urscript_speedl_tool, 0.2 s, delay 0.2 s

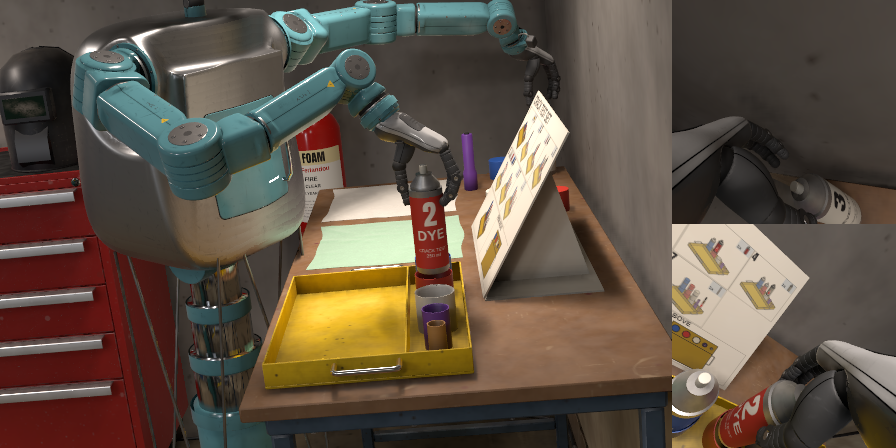R 96 403 1565, -2 100 -1, 95 1 -33, 44, tips 15 15 124, 21 74 125, 4 74 125. L 432 411 2395, 0 100 0, -76 0 -65, 67, tips 15 -5 125, 21 -88 126, 4 -88 126. Base. Camera 595, -3 27 96, 99 12 0

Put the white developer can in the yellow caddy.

speedl(in_tool([0.003, 0.003, 0.101, 0.00, 0.00, 0.00]), a=5) # right
rq_move(176) # right
set_thumb([0.000, 0.000, 0.000]) # right
set_index([0.000, 0.000, 0.000]) # right
set_middle([0.000, 0.000, 0.000]) # right
speedl(in_tool([-0.001, -0.001, 0.117, 0.00, 0.00, 0.00]), a=5) # left
rq_move(102) # left
set_thumb([0.000, -0.005, 0.000]) # left
set_index([0.000, 0.011, 0.000]) # left
set_middle([0.000, 0.013, 0.000]) # left
set_base([0.000, 0.000, 0.00])
